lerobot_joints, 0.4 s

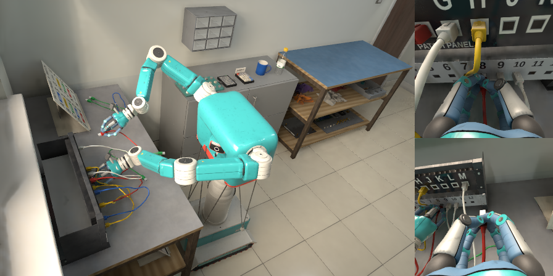R joints 118 69 -117 119 29 -47 -112, 605 -234 178, 87 11 -48, -30 -65 -70, 3, tips 0 -2 120, 6 0 122, 0 14 122, -17 0 122. L joints 97 7 -98 58 25 -66 -122, 696 -34 83, 94 7 -34, 28 -72 63, 1, tips 0 -1 120, 7 0 123, 0 -16 122, -15 0 122. Torso joints 293. Base. Camera 762 906 1164, -41 -63 -66, -89 43 14
{"right_j1.pos": 118.0, "right_j2.pos": 69.0, "right_j3.pos": -117.1, "right_j4.pos": 118.7, "right_j5.pos": 28.8, "right_j6.pos": -46.9, "right_j7.pos": -112.4, "right_grip.pos": 2, "right_thumb_x.pos": 0.0, "right_thumb_y.pos": -2.4, "right_thumb_z.pos": 120.2, "right_index_x.pos": 5.7, "right_index_y.pos": 0.0, "right_index_z.pos": 122.4, "right_middle_x.pos": 0.0, "right_middle_y.pos": 13.7, "right_middle_z.pos": 122.0, "right_ring_x.pos": -16.6, "right_ring_y.pos": 0.0, "right_ring_z.pos": 122.2, "left_j1.pos": 97.4, "left_j2.pos": 7.4, "left_j3.pos": -97.8, "left_j4.pos": 57.6, "left_j5.pos": 25.0, "left_j6.pos": -66.3, "left_j7.pos": -121.7, "left_grip.pos": 1, "left_thumb_x.pos": 0.0, "left_thumb_y.pos": -1.0, "left_thumb_z.pos": 120.3, "left_index_x.pos": 6.7, "left_index_y.pos": 0.0, "left_index_z.pos": 122.8, "left_middle_x.pos": 0.0, "left_middle_y.pos": -15.7, "left_middle_z.pos": 122.3, "left_ring_x.pos": -14.8, "left_ring_y.pos": 0.0, "left_ring_z.pos": 122.1, "t1.pos": 293.4, "forward.pos": 0.0, "left.pos": 0.0, "turn_left.pos": 0.0}

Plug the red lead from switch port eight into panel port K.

{"right_j1.pos": 117.9, "right_j2.pos": 68.9, "right_j3.pos": -117.1, "right_j4.pos": 118.6, "right_j5.pos": 28.8, "right_j6.pos": -46.8, "right_j7.pos": -112.4, "right_grip.pos": 0, "right_thumb_x.pos": 0.0, "right_thumb_y.pos": 17.9, "right_thumb_z.pos": 103.0, "right_index_x.pos": -27.7, "right_index_y.pos": 0.0, "right_index_z.pos": 89.5, "right_middle_x.pos": 0.0, "right_middle_y.pos": -20.7, "right_middle_z.pos": 92.5, "right_ring_x.pos": 17.9, "right_ring_y.pos": 0.0, "right_ring_z.pos": 95.7, "left_j1.pos": 97.2, "left_j2.pos": 6.9, "left_j3.pos": -97.7, "left_j4.pos": 56.0, "left_j5.pos": 25.1, "left_j6.pos": -65.3, "left_j7.pos": -122.3, "left_grip.pos": 0, "left_thumb_x.pos": 0.0, "left_thumb_y.pos": -22.1, "left_thumb_z.pos": 101.8, "left_index_x.pos": -28.4, "left_index_y.pos": 0.0, "left_index_z.pos": 88.8, "left_middle_x.pos": 0.0, "left_middle_y.pos": 19.4, "left_middle_z.pos": 94.2, "left_ring_x.pos": 19.1, "left_ring_y.pos": 0.0, "left_ring_z.pos": 94.2, "t1.pos": 293.4, "forward.pos": 0.0, "left.pos": 0.0, "turn_left.pos": 0.0}
